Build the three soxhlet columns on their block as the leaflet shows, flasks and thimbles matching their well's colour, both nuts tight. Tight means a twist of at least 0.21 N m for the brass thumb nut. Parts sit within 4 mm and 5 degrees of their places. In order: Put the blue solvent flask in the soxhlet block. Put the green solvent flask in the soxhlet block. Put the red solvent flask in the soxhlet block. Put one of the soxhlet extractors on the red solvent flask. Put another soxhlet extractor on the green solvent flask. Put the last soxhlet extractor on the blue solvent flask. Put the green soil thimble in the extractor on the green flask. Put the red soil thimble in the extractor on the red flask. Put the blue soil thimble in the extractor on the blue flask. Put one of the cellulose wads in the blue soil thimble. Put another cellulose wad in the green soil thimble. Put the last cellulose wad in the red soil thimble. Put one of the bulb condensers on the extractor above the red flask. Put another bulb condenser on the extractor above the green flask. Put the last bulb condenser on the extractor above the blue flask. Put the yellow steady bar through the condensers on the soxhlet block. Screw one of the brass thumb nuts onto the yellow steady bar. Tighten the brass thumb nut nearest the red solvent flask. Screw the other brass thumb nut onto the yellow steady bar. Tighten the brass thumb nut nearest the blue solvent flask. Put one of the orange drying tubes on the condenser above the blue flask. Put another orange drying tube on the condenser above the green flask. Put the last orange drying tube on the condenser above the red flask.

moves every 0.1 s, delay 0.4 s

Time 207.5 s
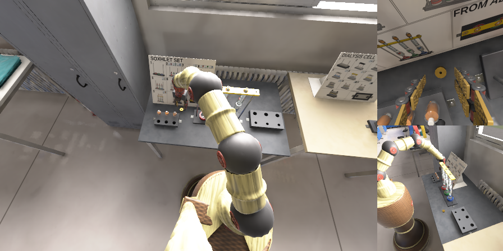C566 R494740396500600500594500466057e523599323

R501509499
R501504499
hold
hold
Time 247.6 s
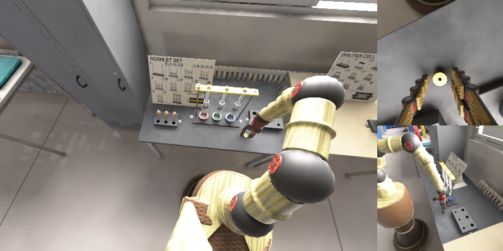C566 R612750342500600500411500546044e594584305

hold
hold
hold
hold
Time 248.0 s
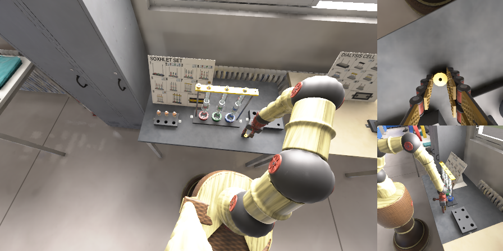C566 R612750342500600500411500546026e594584305

R500486500500499500500
R499472500500495500500
R498459503500481500500
R497453504500467500500
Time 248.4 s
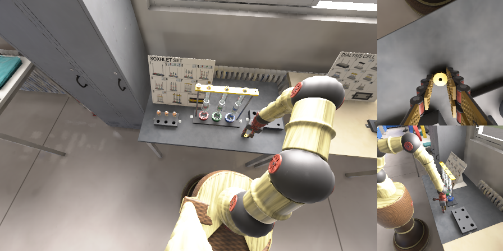C566 R612750342500600500411500546025e594584305

R497448507500460500500
R497447508499458500500
R497447508499457500500
R498447508499457500500
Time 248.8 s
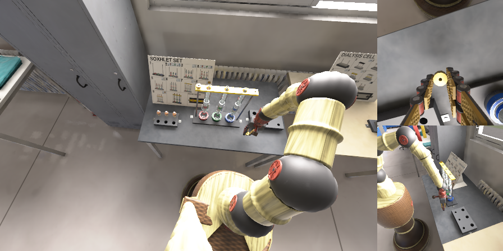C566 R611738343500600500404500528025e592576301

R497448507499457500500
R497448508499457500500
R497447508500457500500
R497447507500457501500
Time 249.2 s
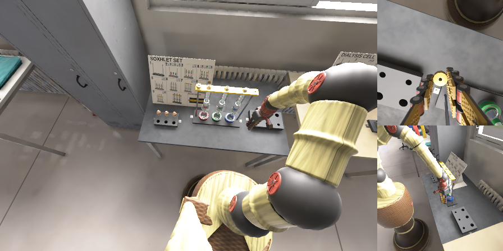C566 R610716346500600500406500467025e586562292

R497447507499457500500
R497447508499458500500
R497447508500458500500
R497448508500457500500
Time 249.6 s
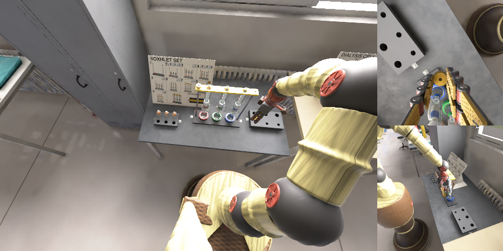C566 R609694350500600501444501417025e580551283

R496449510499458500500
R494453515499459500500
R491463525500460501500
R488474534500461501500
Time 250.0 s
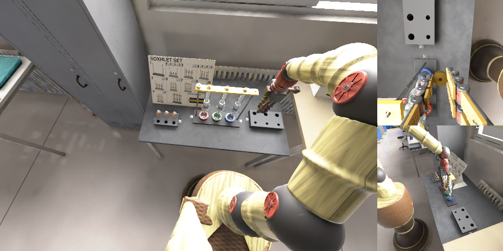C566 R607672353500600500504500400025e575543274

R486488535500469500500
R488499530500478500500
R492508518501488500500
R497511508
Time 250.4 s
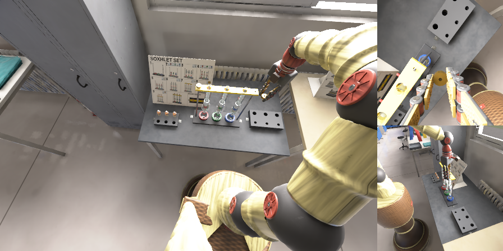C566 R604654363500600500561500420025e573539272

R499507500
hold
hold
R501499499
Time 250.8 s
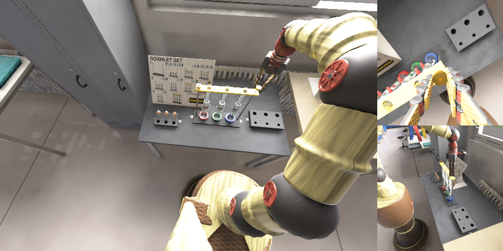C566 R600655373500600499581499441025e572543280

hold
hold
hold
R502498497
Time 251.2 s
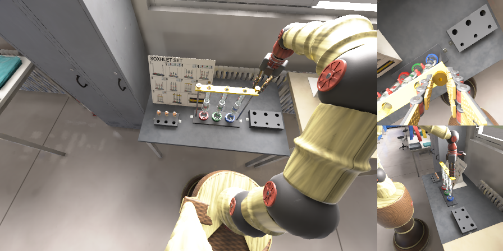C566 R599657374500600500580500440025e572543281

hold
hold
hold
R500499499
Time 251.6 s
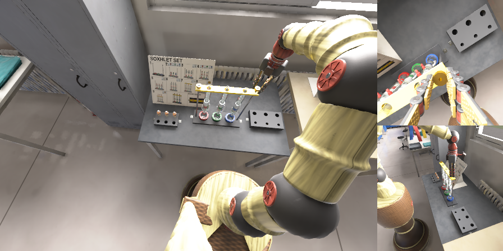C566 R599657374500600500580500440025e572543281

R500500499
R500501499
R501503499
R501504498
R501504498
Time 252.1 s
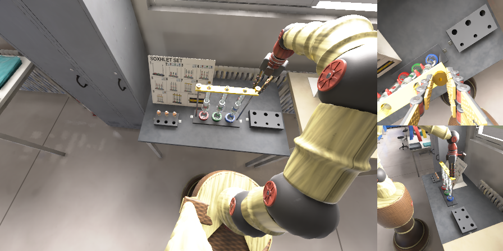C566 R600657373500600500580500440025e573543281

R501498498
hold
hold
hold
